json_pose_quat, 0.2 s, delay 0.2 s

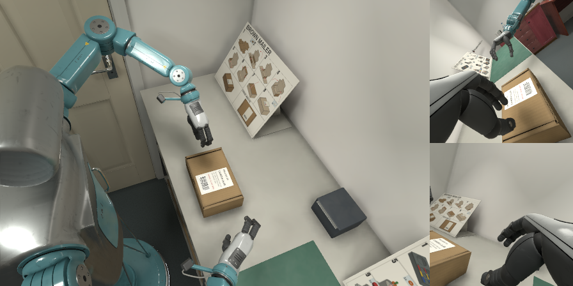R 473 -199 991, 36 64 -68, 82 13 56, 62, tips 15 8 125, 22 85 126, 4 85 126. L 484 127 1014, 3 -21 -98, -18 96 -21, 26, tips 15 -26 124, 21 -67 125, 4 -68 126. Base. Camera 281 -441 1781, 25 56 -79, 92 -38 2
{"right": {"position": [0.473, -0.199, 0.991], "rotation": [0.041, -0.526, -0.750, -0.399], "gripper": 0.062, "thumb": [0.015, 0.008, 0.125], "index": [0.022, 0.085, 0.126], "middle": [0.004, 0.085, 0.126]}, "left": {"position": [0.484, 0.127, 1.014], "rotation": [0.005, -0.093, 0.990, -0.107], "gripper": 0.026, "thumb": [0.015, -0.026, 0.124], "index": [0.021, -0.067, 0.125], "middle": [0.004, -0.068, 0.126]}, "base": [0.000, 0.000, 0.000]}

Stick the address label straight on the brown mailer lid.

{"right": {"position": [0.471, -0.198, 0.991], "gripper": 0.063, "index": [0.021, 0.085, 0.126], "middle": [0.004, 0.086, 0.126]}, "left": {"position": [0.484, 0.127, 1.013], "rotation": [0.005, -0.093, 0.990, -0.106], "gripper": 0.027, "thumb": [0.015, -0.027, 0.125]}}
